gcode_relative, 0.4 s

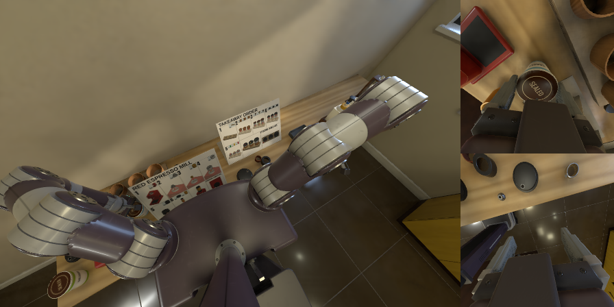R 96 -544 228, 0 0 -100, 0 -100 0, 94. L 295 384 88, 0 0 -100, 77 -64 0, 78. Base. Camera -1 -27 933, 42 -18 -89, -40 -91 0

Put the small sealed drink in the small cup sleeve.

T1 G91 G1 X0.2 Y0.0 Z0.0
T2 G91 G1 X0.6 Y2.0 Z15.4 A-0.2 B-0.2 C1.0 S72.0
